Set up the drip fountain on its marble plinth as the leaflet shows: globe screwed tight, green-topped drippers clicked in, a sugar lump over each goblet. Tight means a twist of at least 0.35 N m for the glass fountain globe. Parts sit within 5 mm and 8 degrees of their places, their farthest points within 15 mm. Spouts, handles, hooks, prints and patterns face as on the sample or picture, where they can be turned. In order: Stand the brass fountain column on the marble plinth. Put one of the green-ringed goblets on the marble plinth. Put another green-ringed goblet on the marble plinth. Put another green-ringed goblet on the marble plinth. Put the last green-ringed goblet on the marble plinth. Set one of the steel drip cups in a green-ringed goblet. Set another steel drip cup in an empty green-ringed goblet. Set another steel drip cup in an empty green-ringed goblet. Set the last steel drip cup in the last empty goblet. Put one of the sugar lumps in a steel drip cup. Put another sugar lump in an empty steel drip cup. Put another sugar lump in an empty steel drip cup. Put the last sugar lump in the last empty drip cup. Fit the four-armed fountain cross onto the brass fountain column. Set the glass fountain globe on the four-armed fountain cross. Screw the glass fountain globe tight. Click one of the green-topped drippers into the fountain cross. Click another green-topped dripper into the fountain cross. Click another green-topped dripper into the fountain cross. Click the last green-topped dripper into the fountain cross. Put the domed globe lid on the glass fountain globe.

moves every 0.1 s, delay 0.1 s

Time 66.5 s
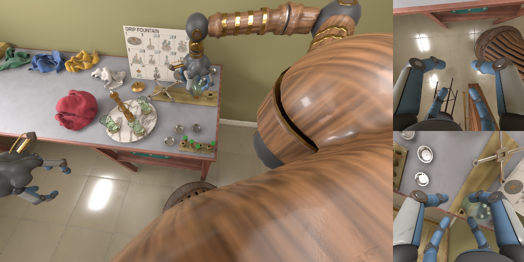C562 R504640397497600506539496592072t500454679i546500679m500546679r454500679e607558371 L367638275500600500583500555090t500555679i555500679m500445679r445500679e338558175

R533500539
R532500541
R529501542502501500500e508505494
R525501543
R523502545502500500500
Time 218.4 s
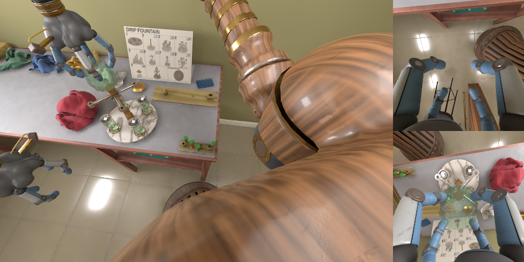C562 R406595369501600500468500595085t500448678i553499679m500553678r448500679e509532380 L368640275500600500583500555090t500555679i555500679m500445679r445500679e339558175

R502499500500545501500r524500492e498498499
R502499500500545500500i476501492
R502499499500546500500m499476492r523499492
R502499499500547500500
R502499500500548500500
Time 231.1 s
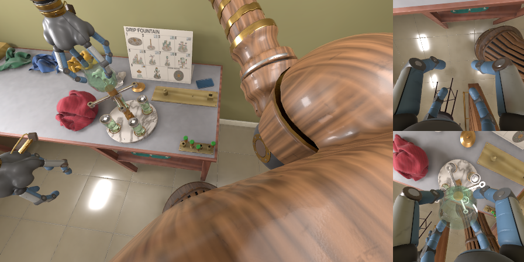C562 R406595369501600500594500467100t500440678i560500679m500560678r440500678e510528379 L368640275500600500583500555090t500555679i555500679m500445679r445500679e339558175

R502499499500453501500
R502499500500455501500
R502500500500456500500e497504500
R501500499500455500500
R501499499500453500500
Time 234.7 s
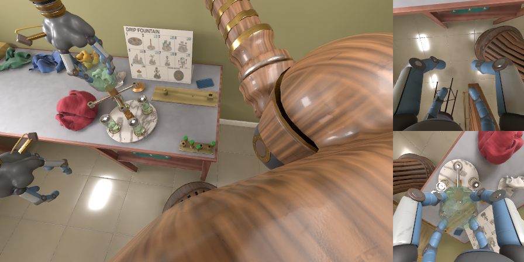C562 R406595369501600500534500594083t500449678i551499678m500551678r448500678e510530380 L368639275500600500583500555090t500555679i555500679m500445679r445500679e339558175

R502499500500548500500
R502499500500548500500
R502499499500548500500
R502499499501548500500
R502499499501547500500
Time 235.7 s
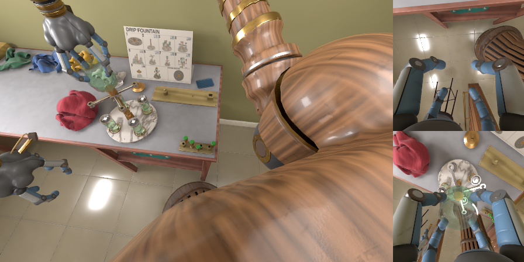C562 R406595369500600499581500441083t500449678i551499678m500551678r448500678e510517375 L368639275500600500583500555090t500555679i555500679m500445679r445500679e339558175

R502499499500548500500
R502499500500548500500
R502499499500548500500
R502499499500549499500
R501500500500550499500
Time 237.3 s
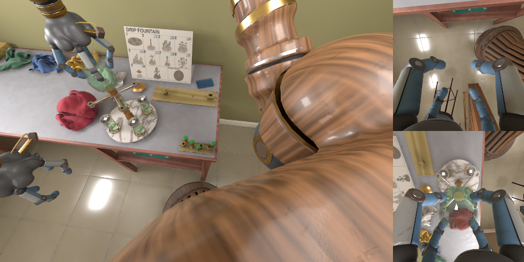C562 R406596369500600500416500446083t500449678i551499678m500551678r448499678e509502366 L368640275500600500583500555090t500555679i555500679m500445679r445500679e339558175

Rt500499500i501500500m500501500r499500500e497512507
Rt500498500i501500500m500501500r499500500
R502500500t500498500i502500500m500502500r498500500e497513507
R502500500500496500500t500498500i502500500m500502500r498500500e498517510
R502500500500480500500t500494500i508500500m500507500r493500500e498522512
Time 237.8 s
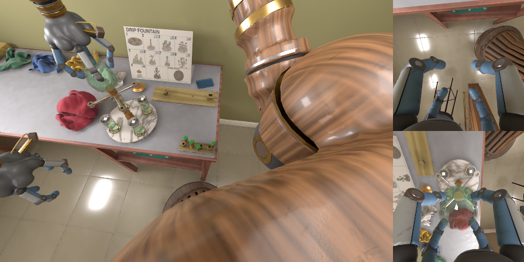C562 R406596369500600500416500445089t500446678i554500679m500554679r446499679e510507370 L368640275500600500583500555090t500555679i555500679m500445679r445500679e339558175

R502500500500463500500t500494500
R502500500500455500500r495500500
R502499499500453500500i502500500
R502499499500452500500
R501499499500452500500
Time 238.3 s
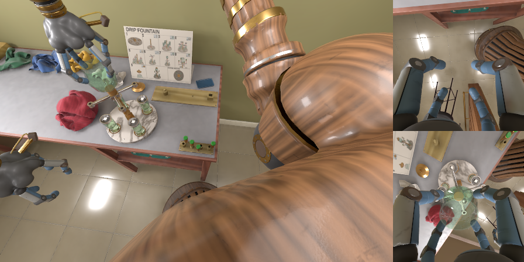C562 R406596369500600500476500403101t500440678i561500679m500560679r439499679e510516375 L368639275500600500583500555090t500555679i555500679m500445679r445500679e339558175

R502499500500452500500
R502499500500452500500
R502500499500453501500
R502500500500453501500
R502499500500452500500
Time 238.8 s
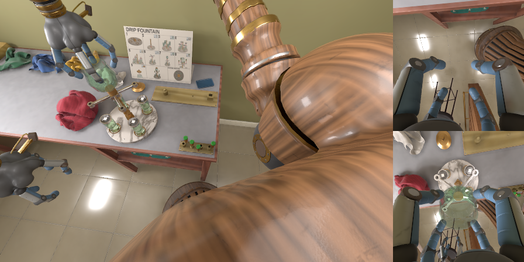C562 R406596369500600500563500422101t500440678i561500679m500561679r439499679e511524378 L368639275500600500583500555090t500555679i555500679m500445679r445500679e339558175

R501499499501452500500
R501499499501453500500
R502499499500453500500
R502500499500453500500
R502500500500454501500
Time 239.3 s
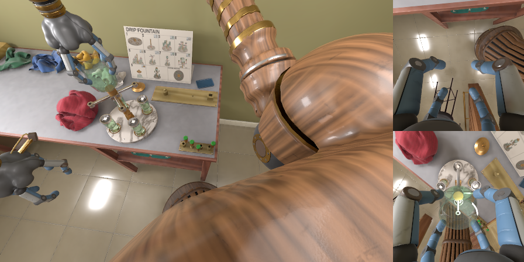C562 R406596369500600500600500503101t500440678i561500679m500561679r439499679e510530380 L368639275500600500583500555090t500555679i555500679m500445679r445500679e339558175

R502499500500455500500e498506501
R502499500500455500500
R501499499500454500500
R502500499500453500500
R502499500500452500500
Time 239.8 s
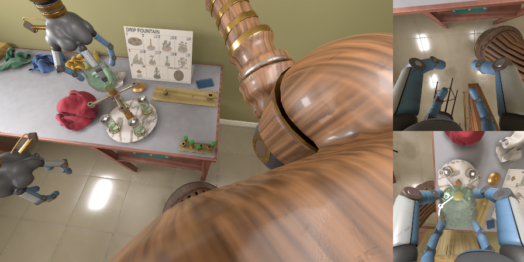C562 R406596369500600500560500580101t500440678i561500679m500561679r439499679e510534381 L368640275500600500583500555090t500555679i555500679m500445679r445500679e339558175

R502499500500452500500
R502499500500452500500
R502500499500452500500
R502499499500453500500
R501499500500453500500
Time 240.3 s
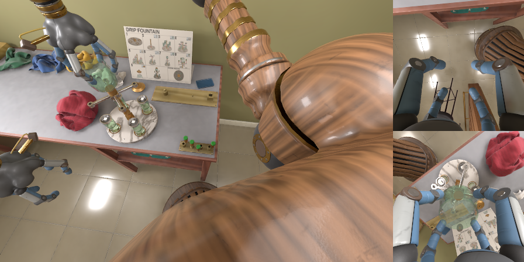C562 R406596369500600500472500596101t500440678i561500679m500561679r439499679e509539382 L368640275500600500583500555090t500555679i555500679m500445679r445500679e339558175

R502499500500454500500
R502500499500455500500
R502499499500455500500
R502499500500459500500
R502499500500476500500
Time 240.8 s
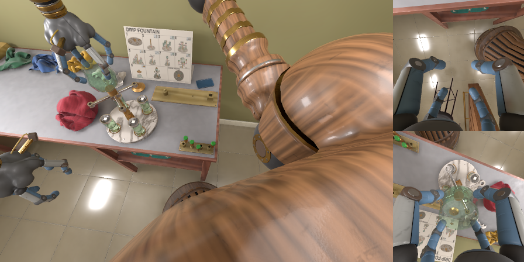C562 R406596369500600500408500540101t500440678i561500679m500561679r439499679e508542382 L368640275500600500583500555090t500555679i555500679m500445679r445500679e339558175

R502500499500492500500
hold
R501499500
hold
Rt500502500i497500500m500497500r503501500
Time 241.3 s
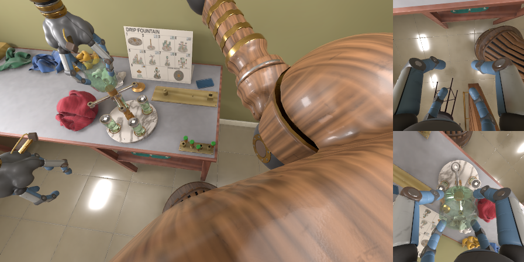C562 R406596369500600500404500527101t500440678i561500679m500561679r439499679e508543382 L368640275500600500583500555090t500555679i555500679m500445679r445500679e339558175

Rt500504500i495500500m500495500r505501500
hold
Rt500504500i495500500m500495500r505500500
R502499499501505501500t500504500i495500500m500495500r505500500e500494499
R502499499501523501500t500504500i495500500m500495500r505500500e503481497
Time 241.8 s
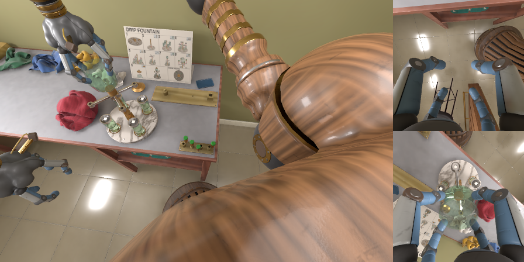C562 R406596369500600500405500530090t500445678i555500679m500555679r445500679e509541382 L368640275500600500583500555090t500555679i555500679m500445679r445500679e339558175

R502499500500540500500t500504500i495500500m500495500r505500500
R502499500500547500500t500502500i495501499m500496499r505499499
R502499500500548500500t500509498i485501496m500486496r514499496
R502499500500548500500t500515495i476501492m500477492r524499492
R502499500500548501500t500517494i474501491m500475491r526500491e499490497
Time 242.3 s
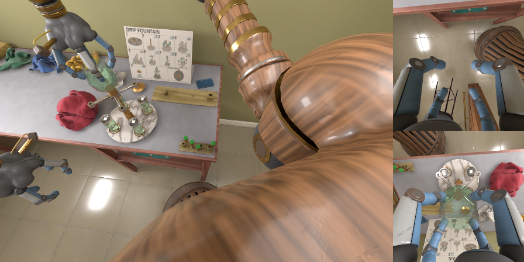C562 R406596369501600501460500592085t500447678i552499679m500552678r448500679e509534381 L368640275500600500583500555090t500555679i555500679m500445679r445500679e339558175

R502499500500547501500m500476492e497495498
R502499500500545500500t500516495
R502499500500545500500m499476492r524499492
R502499500500546500500m498476492
R502499500500547500500
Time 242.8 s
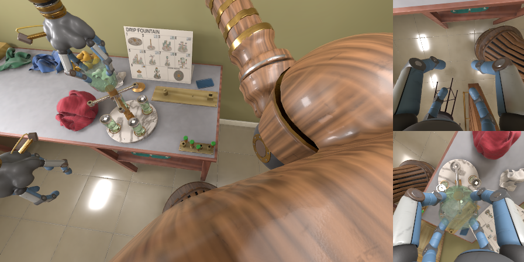C562 R406596369501600500546500589084t500448678i552499679m501552678r449501678e510529379 L368640275500600500583500555090t500555679i555500679m500445679r445500679e339558175

R502499500500548500500
R502499500500549500500
R502499499500549500500
R502499500501548500500
R502499500500549500500
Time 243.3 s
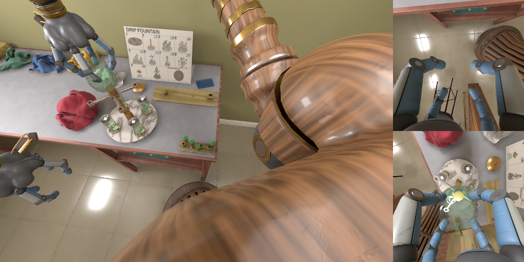C562 R406596369501600500598499519084t500448678i553497679m503551678r449503678e510523377 L368640275500600500583500555090t500555679i555500679m500445679r445500679e339558175

R502499501500550500500i474505491m494476492r523495492
R502499501500550500500i473508491m491476492r522492493
R502499501500549500500i473510491m488476492r522489493
R502499500500482500500i473513491m486476492r522487493
Ri474516491m483476492r522484492
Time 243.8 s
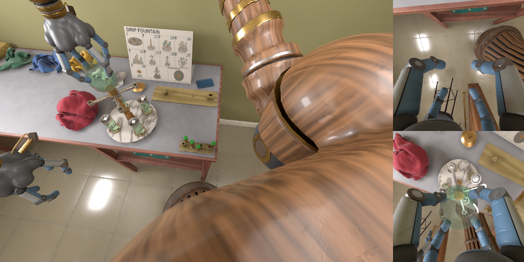C562 R406596369500600500592500461083t500448678i551496678m503551678r448503679e510519376 L368640275500600500583500555090t500555679i555500679m500445679r445500679e339558176

Ri477511491m491476492r525489491
Ri482505494m503476493r529496491
Ri486500495m509477493r531500491
R502500498501503500500
R502500499501506500500m509476492r532501490e496511503
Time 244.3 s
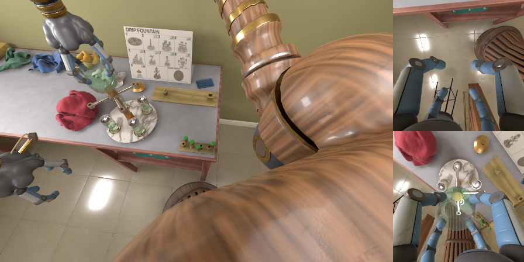C562 R406596369500600499598500479083t500449678i546502677m494551678r443498679e510521377 L368640275500600500583500555090t500555679i555500679m500445679r445500679e339558175

R502500500500508499500e495515504
R502500500500509499500i483502494m504476492r531498490
R501500499500509500500
R502500499500510500500i480505493m499476492
R502500500500508500500
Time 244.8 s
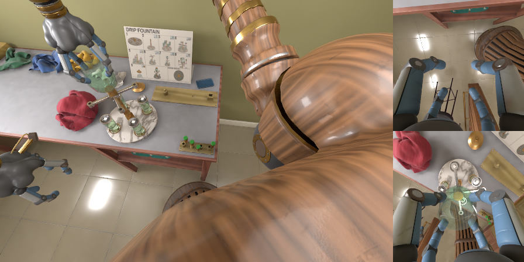C562 R406596369500600499593499463083t500449678i549498678m501551678r446502679e510523377 L368640275500600500583500555090t500555679i555500679m500445679r445500679e339558175

Rm496476492r528493491
hold
Ri479508493m494476492r527491491
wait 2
R502500499500505500500i479509493
R502500499500509500500
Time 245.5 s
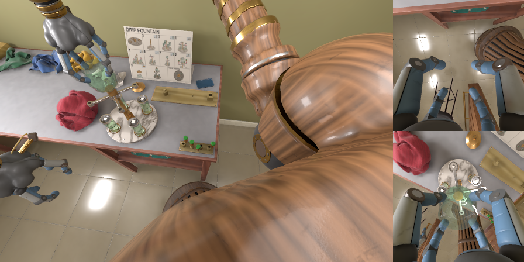C562 R406596369500600499592499461083t500449678i550497678m502551678r447503678e510523377 L368640275500600500583500555090t500555679i555500679m500445679r445500679e339558175

R501500499500510500500i479510493m493476492r528490490
R501500499500511500500
R502500499500511500500i479513493m489476492r527486490
R502500499500511500500i478515493m487476492r526484491
R502500500500510500500i478517493m485476492r526483490
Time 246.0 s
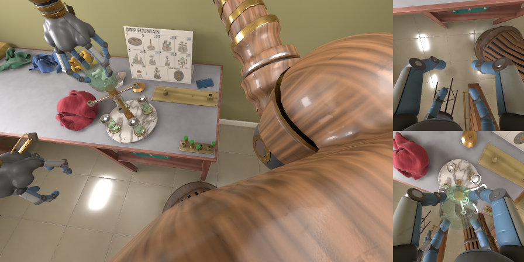C562 R406596369500600500587500451083t500449678i552494678m507551678r450506678e510522377 L368640275500600500583500555090t500555679i555500679m500445679r445500679e339558175

Ri478519493m484477492r526482490
hold
Ri478519492m483477491r526481490
hold
Rm481477491
hold
R502500500499503500500m480477492r524482491
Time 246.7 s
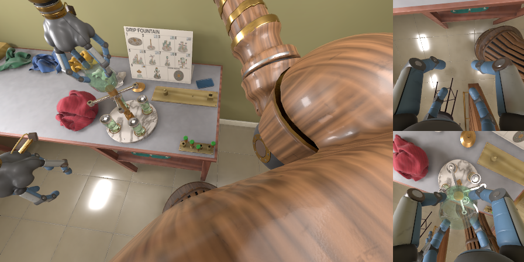C562 R406596369500600500587500450083t500448678i552495678m506551678r450505678e510522377 L368640275500600500583500555090t500555679i555500679m500445679r445500679e339558175

R502500500499499500500
R502500500500497500500
R501500499500496500500
R501500498500495500500i481513494m488477492
R501500498500494500500
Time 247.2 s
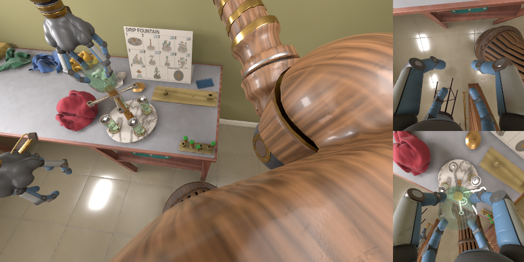C562 R406596369500600500593500464083t500448678i548503677m496551678r445499679e510523377 L368640275500600500583500555090t500555679i555500679m500445679r445500679e339558175

R501500498500493500500i483508495m494477492
R501500499500493500500i485506495r529492491
Ri486503495m499477492r530494490
Ri487501495m502477492r531496490
Ri488500496m503477492r531497490
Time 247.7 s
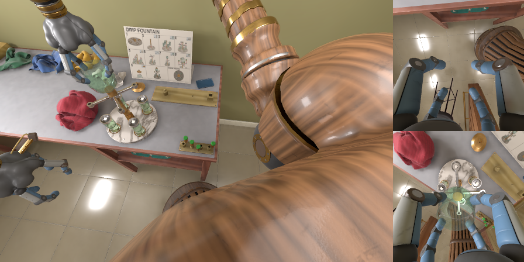C562 R406596369500600499596500474083t500448678i545505677m491551678r442495679e510524378 L368640275500600500583500555090t500555679i555500679m500445679r445500679e339558175

hold
Rt499515495i487499496m503477492r531498490
hold
Rt499516495i487499496m503477492r531499490
hold
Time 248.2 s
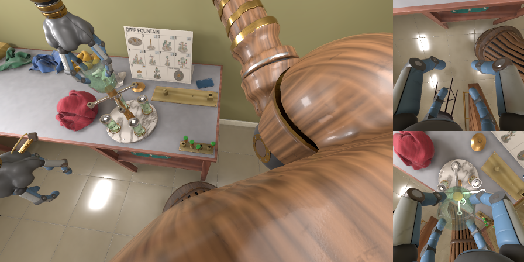C562 R406596369500600499596500473083t500448678i546503677m494550678r443497679e510524378 L368640275500600500583500555090t500555679i555500679m500445679r445500679e339558175

R501500499500498500500t499516495i487499496m503478493r531500490
R501500499500495500500
R502500499500492500500t499516495i487498496m503478493r531500490
hold
R501500498t499516495i487495496m505478493r530502491
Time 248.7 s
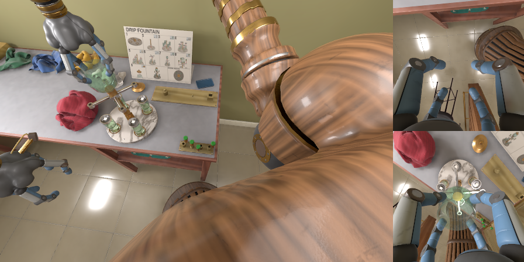C562 R406596369500600500598500478083t500448678i547503677m494550678r444497679e511524378 L368640275500600500583500555090t500555679i555500679m500445679r445500679e339558175

hold
Rt499516495i487494496m505478493r530503491
hold
Rt499516495i486494496m505478493r530504491
hold
Rt499516496i486493496m505478493r530504491
R502499499500500500500t499516495r530505490
hold
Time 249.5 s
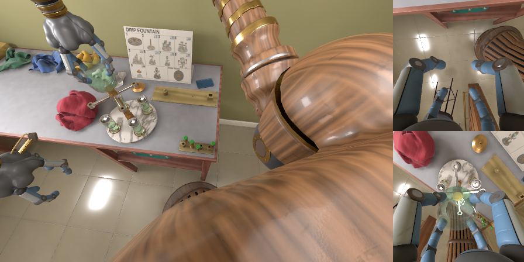C562 R406596369500600499597500476083t500448678i547501678m496550678r444498679e511524378 L368640275500600500583500555090t500555679i555500679m500445679r445500679e339558175

Rt499516495i485493495m504478493r531504490
hold
R502499500500500500500
Rt499516495r528504491
Rt499517495m501478493r529503490
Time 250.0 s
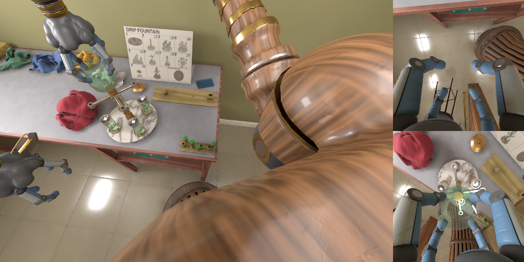C562 R406596369500600500596500472083t500448678i549499678m499550678r446500678e511524378 L368640275500600500583500555090t500555679i555500679m500445679r445500679e339558175

hold
Rt499516495i485496495m501479493
R501499499500496500500t499508498i493498498m500490497r514501496
R500499497500492500500t500499500i500500501m501500500r500500501
R500499497500492500500i501500500m500501500r499500500
Rt500498500i502498500m501501500r499501500
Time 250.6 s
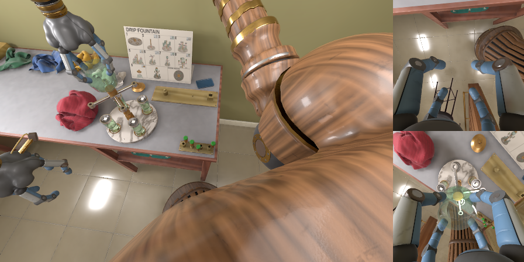C562 R406596369500600500597500478086t500447678i550502679m498552678r445499679e510524378 L368640275500600500583500555090t500555679i555500679m500445679r445500679e339558175

Rt500498500m501501500r498502500
R502500499t500497500i502497500m502503500r497502500
Rt500490500i513498500m502511500r491501500
Rt500490500i515498500r492500500
Rt500494500i513500500r495499500
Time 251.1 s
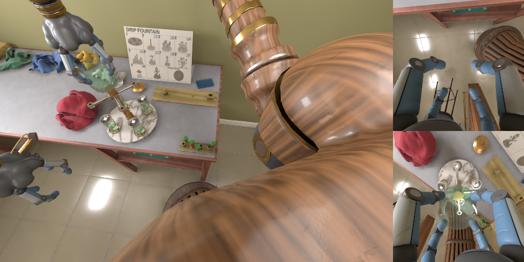C562 R406596369500600500598500480099t500440678i557499679m500558679r439501679e510524378 L368640275500600500583500555090t500555679i555500679m500445679r445500679e339558175

Ri504501500
Ri499501500
hold
Lt500498500i499500500m500501500r501500500
R502493499 L505493501t500493500i494500500m500506500r506500500
R502483499 L510485504500501500500t500487500i488500500m500512500r512500500
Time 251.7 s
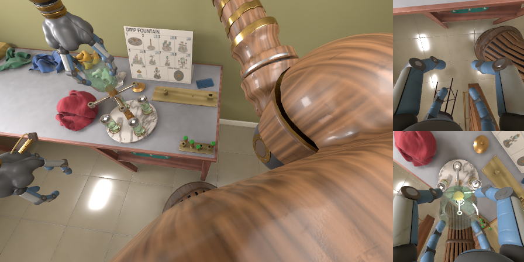C562 R406596369500600500598500480108t500436678i564500679m500564678r436500679e510524378 L368639275500600500583500555089t500554679i554500679m500446679r446500679e339557176

R503474501 L522483509500502500500t500487500i488500500m500512500r512500500
R505468503 L535485515499502499500t500487500i488500500m500512500r512500500
R513469509e506495500 L544489520499503499500t500487500i488500500m500512500r512500500
R524474519e516506508 L547494523500504499500t500488500i488500500m500512500r512500500
R534482527e525508511 L547498523500504499500t500494500i488500500m500512500r512500500
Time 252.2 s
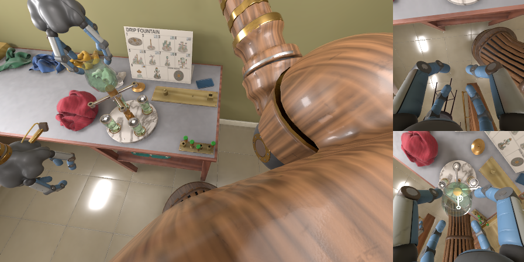C562 R409581372500600500598500480108t500436678i564500679m500564678r436500679e516520378 L384632283501600499586500551052t500534679i538500679m500462679r462500679e334554195

R539487531e530502509 L547499522499503499500t500496500i495500500m500505500r505500500
R540490531 L547500521499503498500t500498499i497500499m500503499r502500499
R540492531 L547501520500504498500t500492497i491500496m500509496r509500496
R540495531 L546502520500504498500t500499500i499500500m500501500r501500500
R540496531 L546503521500504498500t500495498i492500497m500508497r508500497
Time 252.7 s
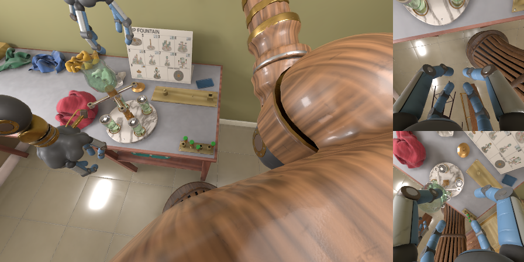C562 R429575388500600500598500480108t500436678i564500679m500564678r436500679e535520381 L409633294503600498589499545032t500525678i526500677m500474677r473500677e334554227

R540497532 L547504522500504498500t500504501i502500502m500498502r498500502
R540498532 L547504521500504499500t500502500e515509559
R540499532 L546504521500504499500t500503501e520511558
R540499531 L546504521500504498500t500501501
R539499531 L546505521500504498500
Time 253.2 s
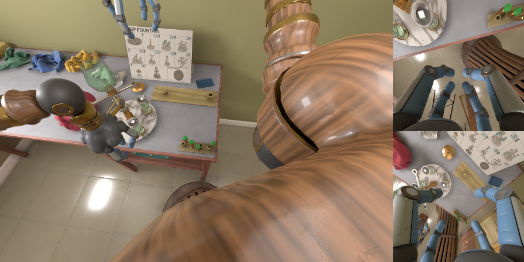C562 R451573406500600499598500480108t500436678i564500679m500564678r436500679e553521382 L435634306505600496592497538034t500527678i527500679m500473679r473500679e343556260

R539500531 L545506520500503498500
R539502531 L545506520501503498500
R539503530e521499499 L545507520501504498500
R538505530e519497498 L544508520500504498500e533513541
R538507530 L544509519500503499500e534516538
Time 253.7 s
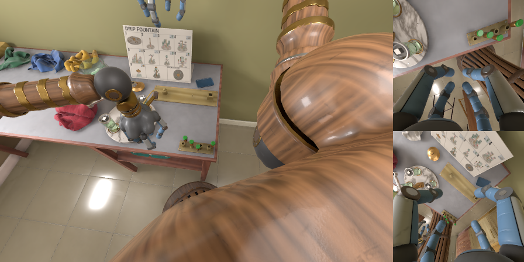C562 R473575424500600499598500480108t500436678i564500679m500564678r436500679e567523380 L460639318507600495595495532035t500528679i527500679m500473679r473500679e361562286

R534512526 L544511519501503498500e534514534
R528515522 L543513520501504498500e535513531
R518516515 L538516517
R508514506 L532518514501502499500
R502509500 L521518509501502499500
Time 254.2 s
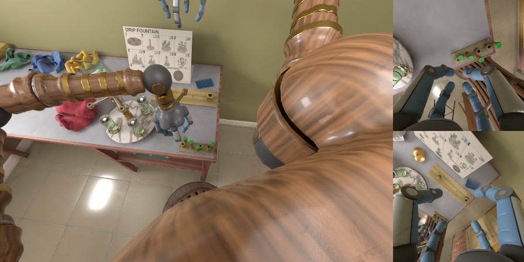C562 R487584437500600499598500480108t500436678i564500679m500564678r436500679e574528380 L483647328508599494596494527035t500528679i527500679m500473679r473500679e380569303

L510515503
L502509500501501498500
L499503499
R500499498 L499500499501500500500
hold
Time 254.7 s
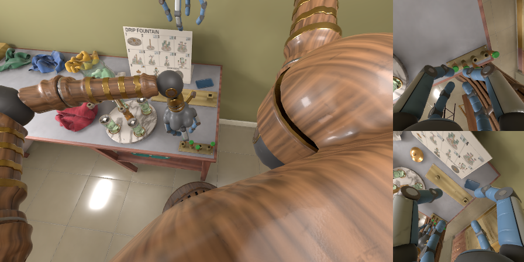C562 R488585437500600500598500480108t500436678i564500679m500564678r436500679e575529380 L487653331509599494597492524035t500527679i527500679m500473679r473500679e382572304

hold
hold
hold
L499499498
hold
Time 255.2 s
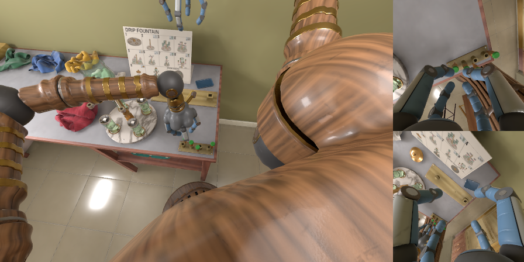C562 R488585437500600500598500480108t500436678i564500679m500564678r436500679e575529380 L487653331509599494597493524035t500528679i527500679m500473679r473500679e382572304

hold
R498498497 L499499498
R497498497 L498499498
hold
hold
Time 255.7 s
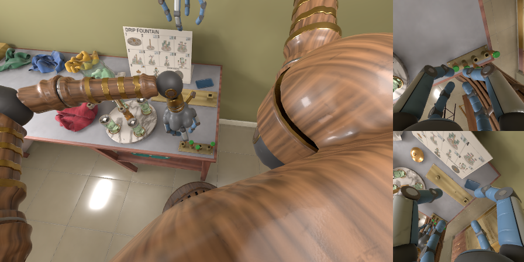C562 R487585437500600500598500480108t500436678i564500679m500564678r436500679e574528380 L487653331509599494597493524035t500528679i527500679m500473679r473500679e382572304

hold
L500507499500502500500
L499515498500504500500
L498519498500507499500
L498521498500509499500
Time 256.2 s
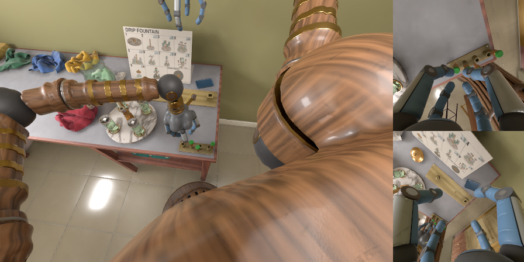C562 R487585437500600500598500480108t500436678i564500679m500564678r436500679e574528380 L486658331509599493598492518035t500528679i527500679m500473679r473500679e382575304

L498523498500506500500
L499523498501503500500
L500521498
L500519498
L499514499
